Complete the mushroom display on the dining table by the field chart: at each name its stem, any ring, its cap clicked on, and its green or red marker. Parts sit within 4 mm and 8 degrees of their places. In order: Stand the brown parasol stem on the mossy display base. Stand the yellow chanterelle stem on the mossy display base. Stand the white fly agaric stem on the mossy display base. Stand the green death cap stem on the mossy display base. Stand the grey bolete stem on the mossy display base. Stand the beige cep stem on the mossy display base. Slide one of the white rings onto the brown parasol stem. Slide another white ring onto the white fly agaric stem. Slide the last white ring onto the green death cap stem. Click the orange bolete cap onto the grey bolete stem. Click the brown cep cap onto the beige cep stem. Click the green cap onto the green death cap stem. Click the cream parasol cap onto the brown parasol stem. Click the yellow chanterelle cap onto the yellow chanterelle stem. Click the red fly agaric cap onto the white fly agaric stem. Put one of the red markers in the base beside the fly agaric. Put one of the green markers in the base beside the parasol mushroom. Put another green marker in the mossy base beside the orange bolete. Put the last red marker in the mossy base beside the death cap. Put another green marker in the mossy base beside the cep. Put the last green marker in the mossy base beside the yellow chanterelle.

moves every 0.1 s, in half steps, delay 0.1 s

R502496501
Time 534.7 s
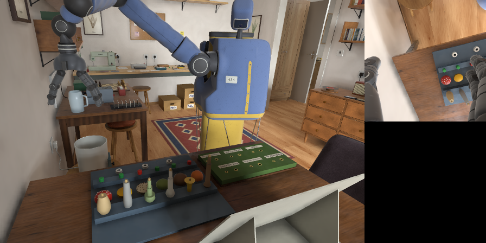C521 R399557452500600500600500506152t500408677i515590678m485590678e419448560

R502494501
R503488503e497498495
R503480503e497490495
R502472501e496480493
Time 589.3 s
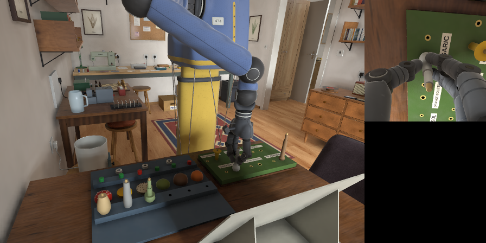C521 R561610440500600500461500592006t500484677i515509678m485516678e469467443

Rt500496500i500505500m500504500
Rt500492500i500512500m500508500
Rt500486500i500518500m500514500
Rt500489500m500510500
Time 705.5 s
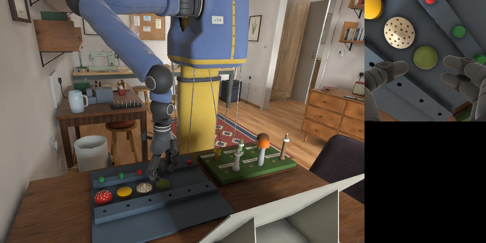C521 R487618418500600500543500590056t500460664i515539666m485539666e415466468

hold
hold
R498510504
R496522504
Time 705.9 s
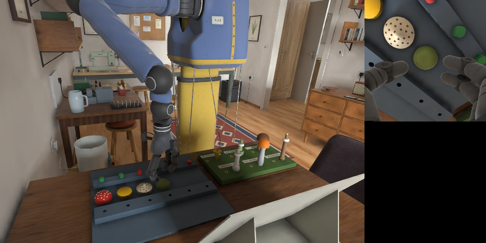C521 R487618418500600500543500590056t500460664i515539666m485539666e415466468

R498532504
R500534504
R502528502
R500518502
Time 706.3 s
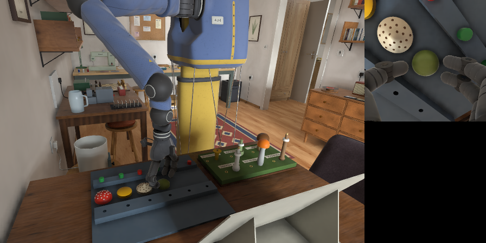C521 R486625419500600501543500590056t500460664i515539666m485539666e417470467

R502506502
hold
hold
hold
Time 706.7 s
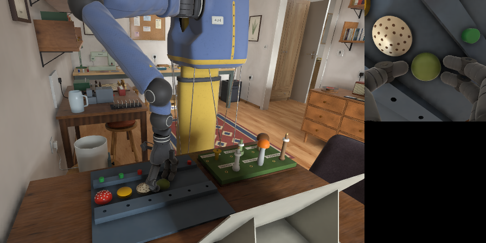C521 R486627419500600500543500590056t500460664i515539666m485539666e417471467

R502500504t500502498i500496494m500496494
R504502504t500505494i500495494m500495494
R504504502i500495495m500495495
R502504502i500496499m500496499
R500502502i500495500m500496500
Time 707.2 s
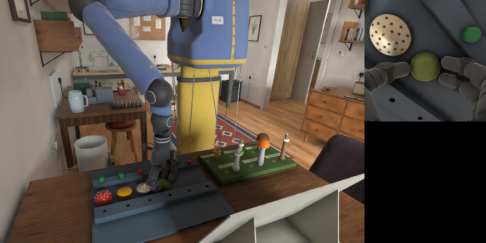C521 R487628419500600500543500590046t500465659i515533660m485534660e418472467

R500500502t500501500i500495500m500495500
Rt500499502i500500499m500495500
Ri500499499m500499499
R500498502t500504500i500497499m500498499
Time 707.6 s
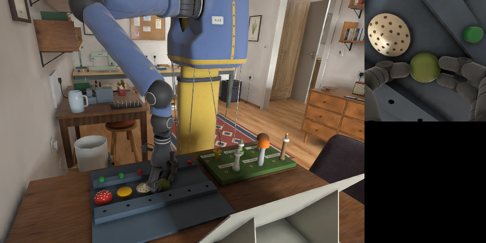C521 R487629419500600500543500590044t500464659i515531660m485529661e418472467

R500496502t500508498i500494499m500496498
R500486504t500508497i500493498m500494498
R502474504e498488500
R514458510t500508496i500492497m500493498e494480502
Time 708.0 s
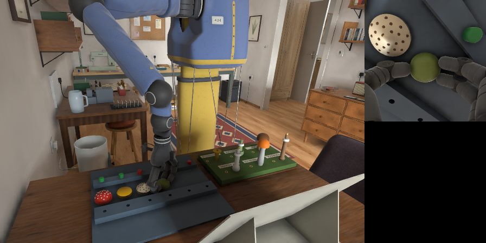C521 R487627419500600500543500590041t500466659i515530660m485529660e417470467

R529446519t500506497i500493498m500494498e500480498
R549442533
R567444544t500507498i500492498
R579450550t500508497m500493498
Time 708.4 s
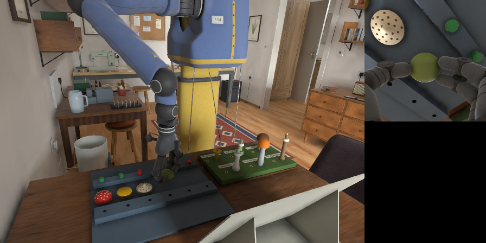C521 R494617424500600500543500590041t500466658i515530660m485529660e417466467

R584456552t500509497i500491497e535492475
R584460554e539492473
R584464554e545494471
R586466555
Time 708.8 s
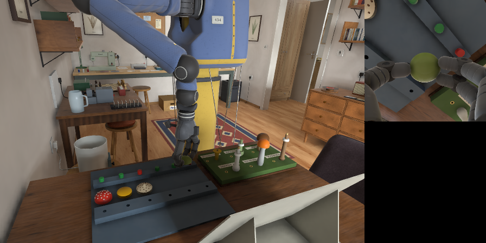C521 R512608434500600499543501590041t500466658i515530661m485529660e425464461

R586468555t500508497
R586468555
R586468555t500506498i500493498m500495499e563500468
R584470556t500507497i500492497m500494498e567496468
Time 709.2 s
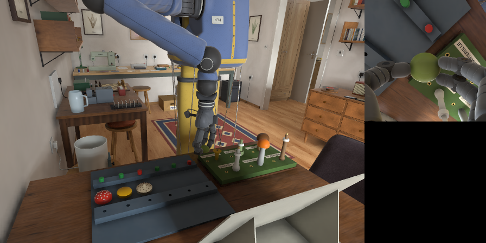C521 R531601446500600499543501590041t500466658i515529661m485529660e438464454

R586470555t500506498i500493497m500495498e569496468
R586470555e575500470
R586470555t500507498i500492497m500494498e577496470
R586474555t500506498i500493497m500495498
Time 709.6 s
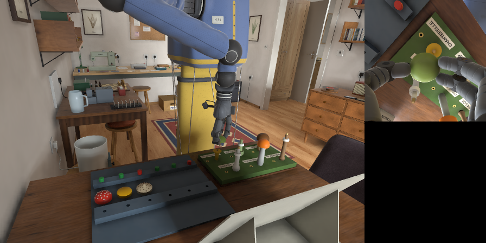C521 R549595457500600499543501590041t500466658i515530661m485529661e455462447

R586482557t500507498i500492497m500494498
R584492554t500506498i500493497m500495498
R573506548
R553518536e560518490
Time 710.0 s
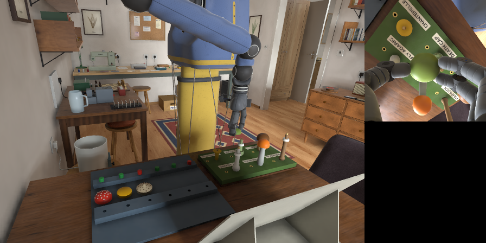C521 R567593469500600499543501590041t500466659i515530661m485529661e474465442

R531528523
R512526512i500492497
R504518504i500493497
R502506500
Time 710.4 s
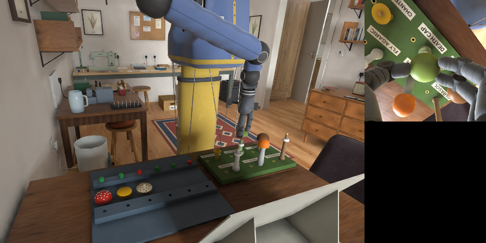C521 R573599473500600500543500590041t500466659i515529661m485529661e480469441

hold
hold
hold
R500498504502500500500
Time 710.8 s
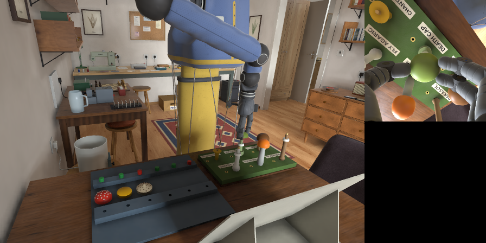C521 R574599472501600500543500590041t500466659i515529661m485529661e480469441

R500502502506500500500
R502506502508500498500
R502508502
R500508504
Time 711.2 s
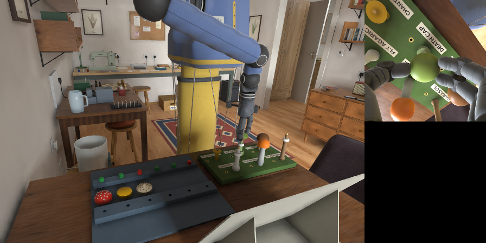C521 R574601473501600504543496590041t500466659i515529661m485529661e478471442

R502506504
R502506502
R502506502
R500506502
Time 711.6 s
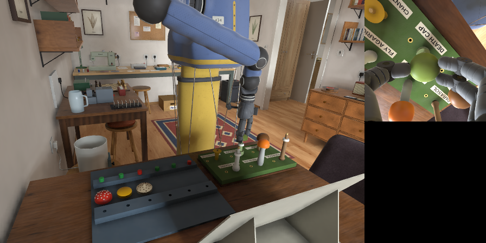C521 R574603473501600504543496590041t500466659i515529661m485529661e478472442

R500504502
R500506502
R500506504i500492496m500495499
R500506504t500507498i500491496m500494499
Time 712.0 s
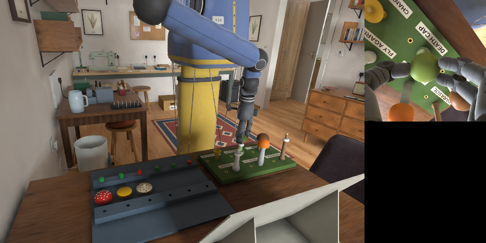C521 R574604473502600504543496590041t500466658i515530660m485529660e478473442

R500506502500500502500t500508497
Rt500509497i500490496m500494498
hold
R500504502
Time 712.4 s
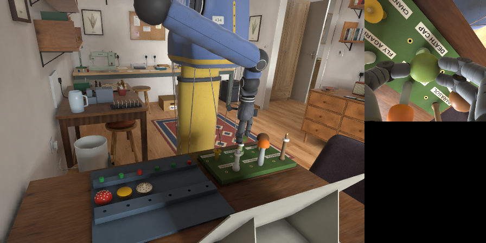C521 R574604473501600504543496590041t500466658i515529660m485529660e479473442

R500498502
hold
hold
hold
R500498502
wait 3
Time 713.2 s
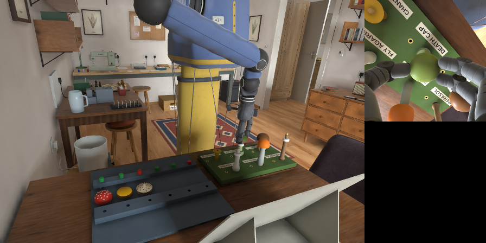C521 R573604473501600504543496590041t500466658i515529660m485529660e479473442

Rt500506498i500493497m500495499
R502502504t500502500i500498500m500499500
R502504504t500499500i500501500m500501500
Rt500497500i500502500m500502500
R500504502t500496501i500504500m500504500
Rt500496504i500505502m500505501
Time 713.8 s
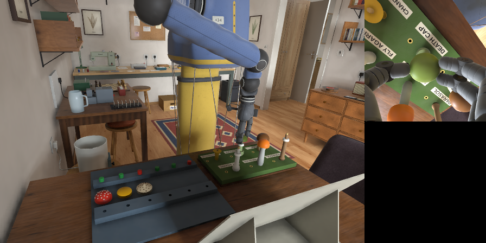C521 R574605473501600504543496590045t500463658i515531660m485531660e479473442

Rt500495507i500508506m500509506
Rt500498505i500505506m500506506
hold
Ri500500501m500500501
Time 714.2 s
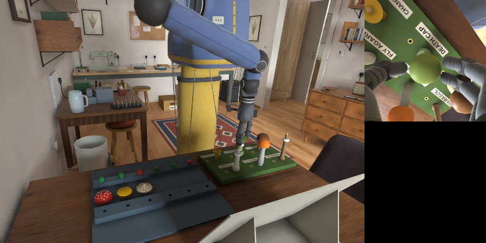C521 R573605473501600504543496590058t500459664i515539666m485539666e479474442

Rt500501500
hold
R502494502
R502482504
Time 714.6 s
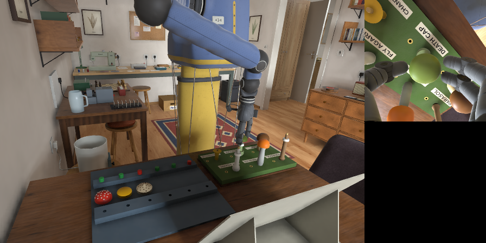C521 R574605473501600504543496590056t500460665i515539666m485539666e479473442

R500468502
R494452498
R484444492
R459452477
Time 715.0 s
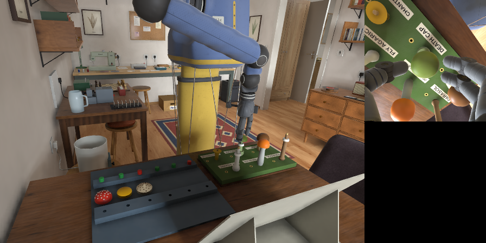C521 R573597472501600504543496590056t500460665i515539666m485539666e475468442

R435466464e418466514
R417482453500500500500e405474523
R410496447498500500500e397486529
R406504447e403492533
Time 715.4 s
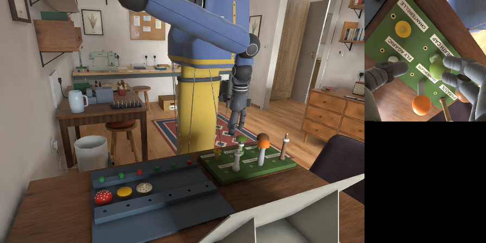C521 R557592463501600504543496590056t500460665i515539666m485539666e456462446

R408508449e407494535
R410512449e413498537
R410514447498500500500e419498538
R408514447
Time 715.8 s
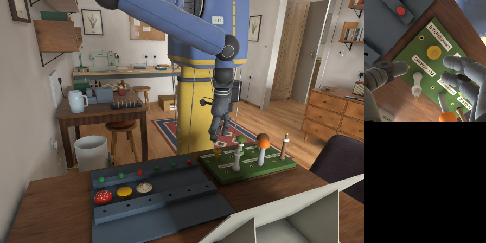C521 R537594451501600503543497590056t500460665i515539666m485539666e437461454

R408512447496500502500
R408514447
R408514447e435498540
R408514447498500500500e441500540
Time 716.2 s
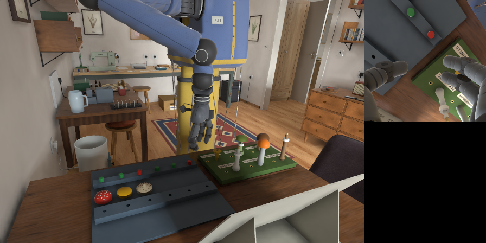C521 R516598439500600502543498590056t500460665i515539666m485539666e422461463

R408514447e447502538
R408516449496500500500e453502535
R408518449e461504531
R408520447e467504527
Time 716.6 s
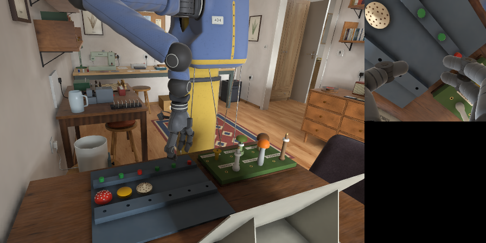C521 R496602427501600501542498591056t500460665i515539666m485539666e412461471

R412526449e473506523
R414532451496500502500
R425538456
R445540470
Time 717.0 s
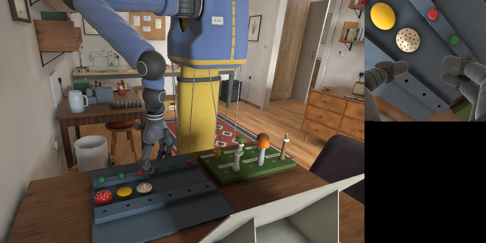C521 R477609416500600501542499591056t500460665i515539666m485539666e407463474

R465538483
R486528492
R496518498
hold
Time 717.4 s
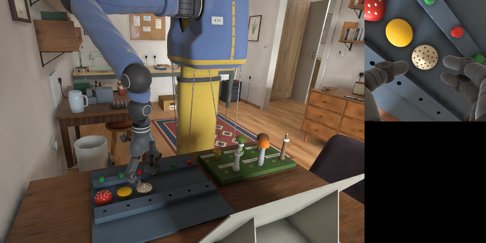C521 R470617412500600501543499591056t500460665i515539666m485539666e408466474

hold
R500496504
hold
R500500504
